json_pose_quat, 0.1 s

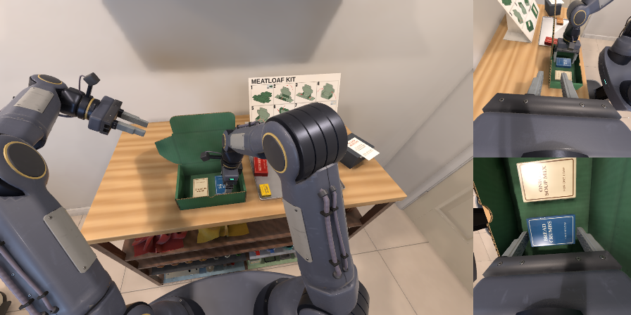R 470 -25 25, 0 19 -98, 100 0 0, 99. L 550 214 260, -1 -82 -57, -100 0 2, 35. Base. Head -8 47. Camera 52 -10 624, 67 -10 -73, -14 -99 0
{"right": {"position": [0.470, -0.025, 0.025], "rotation": [0.065, -0.704, -0.704, -0.068], "gripper": 0.099}, "left": {"position": [0.550, 0.214, 0.260], "rotation": [0.334, 0.628, -0.625, 0.323], "gripper": 0.035}, "base": [0.000, 0.000, 0.000], "head": [-0.140, 0.821]}

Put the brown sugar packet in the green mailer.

{"right": {"position": [0.471, -0.028, 0.044]}}
